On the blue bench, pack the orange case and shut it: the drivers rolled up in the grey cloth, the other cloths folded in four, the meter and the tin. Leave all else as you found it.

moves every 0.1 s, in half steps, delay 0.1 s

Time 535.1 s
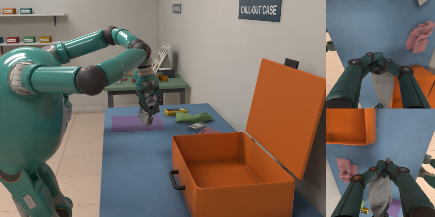C516 R489598591517599502404517478000t500497646i512501647m488509647e443554525 L483599638518598502598482499000t500502642i512497645m488491646e437533703

B501497500
B501496500
B501496500
B502496500
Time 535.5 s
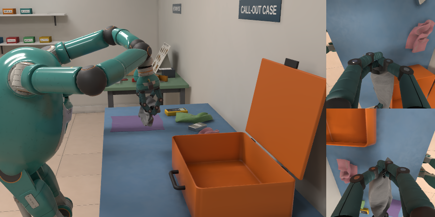C516 R490598590517599502404517478000t500497646i512501647m488509647e443554524 L483599637518598502598482499000t500502642i512497645m488491646e438533701

B502496500
B501495500
B501495499
B502495499
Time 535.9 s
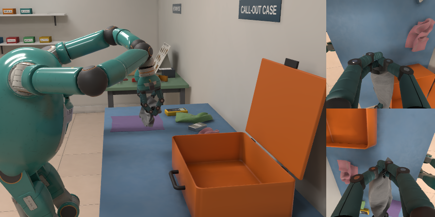C516 R491598588517599502404517478000t500497646i512501647m488509647e444554522 L484599635518598502598482499000t500502642i512497645m488491646e439533700

B502495500
B502495500
B502495500
B501495500
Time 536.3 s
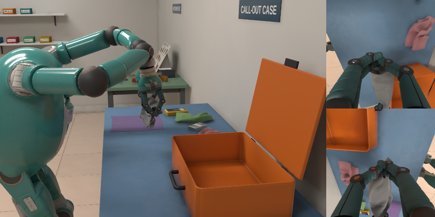C516 R492598586517599502404517479000t500497646i512501647m488509647e445554520 L485599633518598502598482499000t500502642i512497645m488491646e440533697

B501495500
B502495500
B502495500
B502495500
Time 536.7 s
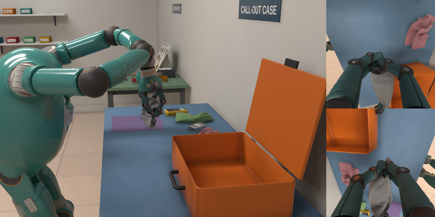C516 R492598583517599502404517479000t500497646i512501647m488509647e446554518 L486599631518598502598482499000t500502642i512497645m488491646e441533695

B501495500
B501495500
B502496500
B502496500
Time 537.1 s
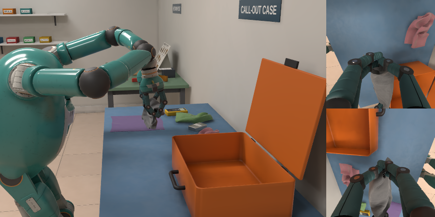C516 R493598581517599502404517479000t500497646i512501647m488509647e447554516 L487599628518598502598482499000t500502642i512497645m488491646e442533693

B501496500
B501496500
B501496499
B501497499
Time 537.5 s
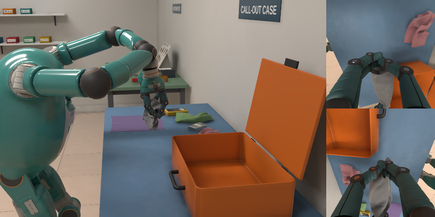C516 R494598580517599502404517479000t500497646i512501647m488509647e448554514 L488599627518598502598482499000t500502642i512497645m488491646e443533691

B501497500
B501497501
hold
B501498500
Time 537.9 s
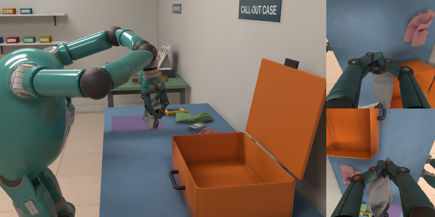C516 R495598578517599502404517479000t500497646i512501647m488509647e448554513 L489599625518598502598482499000t500502642i512497645m488491646e443533690

hold
hold
B500499500
hold
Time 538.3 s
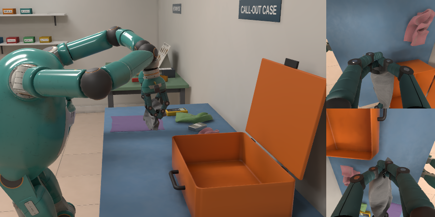C516 R495598578517599502404517479000t500497646i512501647m488509647e449554512 L489599625518598502598482498000t500502642i512497645m488491646e444533690

hold
hold
hold
B501499500
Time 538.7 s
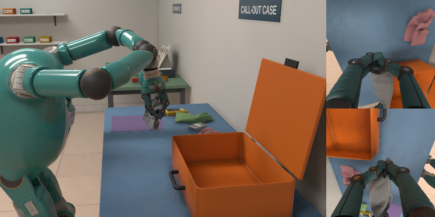C516 R495598577517599502404517479000t500497646i512501647m488509647e449554512 L489599625518598502598482498000t500502642i512497645m488491646e444533689

B501498500
hold
B500498499
B501497499
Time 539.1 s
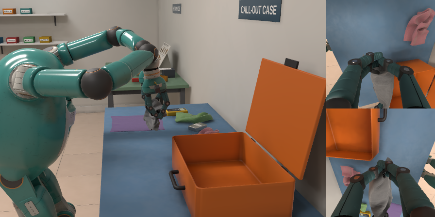C516 R496599577517599502404517479000t500497646i512501647m488509647e449554511 L490599624518598502598482498000t500502642i512497645m488491646e444533689

B501497500
B501497500
B501497500
B501497500
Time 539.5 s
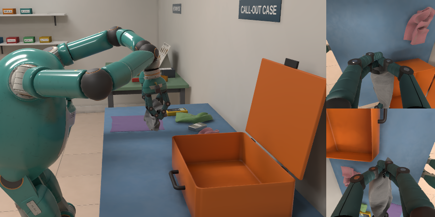C516 R496598576517599502404517479000t500497646i512501647m488509647e449554510 L490599623518598502598482498000t500502642i512497645m488491646e445533688

B501496500
B501496500
B502496500
B502496500
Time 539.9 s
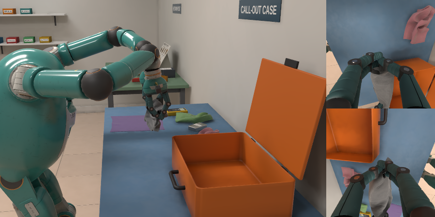C516 R497598574517599502404517479000t500497646i512501647m488509647e450554509 L491599621518598502598482498000t500502642i512497645m488491646e445533686

B501495500
B501495500
B502495500
B502495500
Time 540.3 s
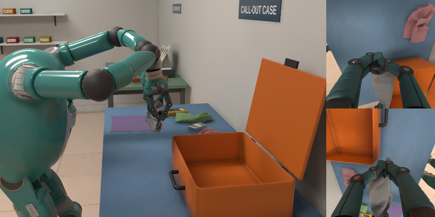C516 R498598572517599502404517479000t500497646i512501647m488509647e451554507 L491599619518598502598482498000t500502642i512497645m488491646e446533684

B502495500
B502495500
B501495500
B501495500
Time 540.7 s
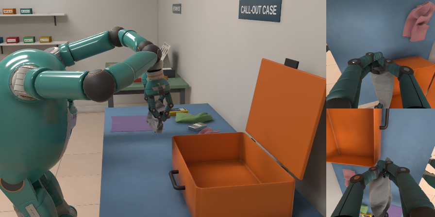C516 R499598570517599502404517479000t500497646i512501647m488509647e452554505 L493599617518598502598482498000t500502642i512497645m488491646e448533682

B502495500
B502495499
B502495499
B501495500
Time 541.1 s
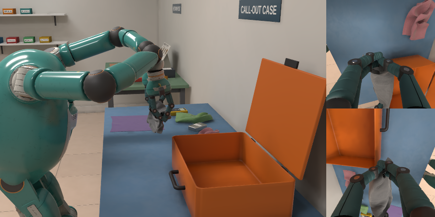C516 R500598568517599502404517479000t500497646i512501647m488509647e453554502 L494599615518598502598482498000t500502642i512497645m488491646e449533680

B501495500
B502496500
B502496500
B501496500
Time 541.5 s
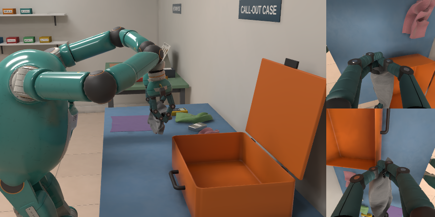C516 R500598566517598502404517479000t500497646i512501647m488509647e454554500 L494599613518598502598482498000t500502642i512497645m488491646e450533678

B501496500
B501496500
B501496500
B501497500
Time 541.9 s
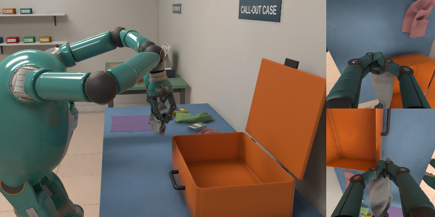C516 R501598564517599502404517479000t500497646i512501647m488509647e455554499 L495599611518598502598482498000t500502642i512497645m488491646e450533676

B501498500
B501498500
B501498500
B501498500
